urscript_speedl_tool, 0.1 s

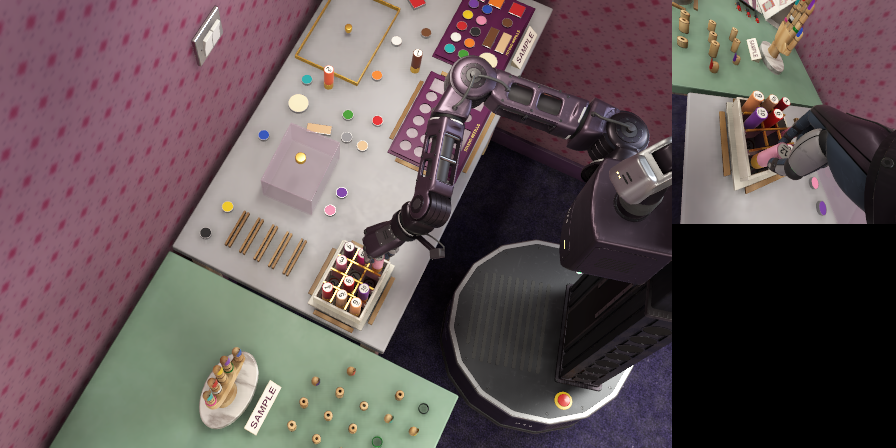R 115 1698 568, 0 100 0, -95 0 -30, 11, tips 13 22 105, 13 54 105, 5 37 57, -8 35 51, -18 34 46. Base. Camera 1801, 1 94 35, 100 -2 0

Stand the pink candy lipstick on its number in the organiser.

speedl(in_tool([-0.003, 0.000, 0.065, 0.00, 0.00, 0.00]), a=5)
rq_move(255)
set_thumb([0.000, 0.000, 0.000])
set_index([0.000, 0.000, 0.000])
set_middle([0.000, 0.000, 0.000])
set_ring([0.000, 0.000, 0.000])
set_little([0.000, 0.000, 0.000])
set_base([0.000, 0.000, 0.00])
